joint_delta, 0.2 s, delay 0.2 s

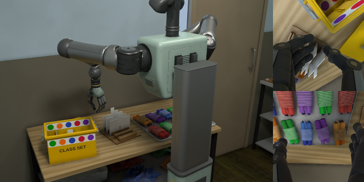R joints 119 52 -142 115 -58 5 56, 461 -332 277, 0 0 -100, 0 100 0, 126, tips 0 -75 145, 23 74 147, 0 74 147, -23 74 147. L joints 96 31 -118 96 -65 2 5, 536 176 235, 1 0 -100, 87 50 1, 18, tips 0 18 144, 23 -17 146, 0 -17 146, -23 -17 146. Torso joints 930. Base. Camera -979 905 963, 78 -53 -35, -56 -83 -1

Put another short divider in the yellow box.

R498500499499502498499500 L479356517428502518415501t500500500i500500500m500500500r500500500 T501 B500500500
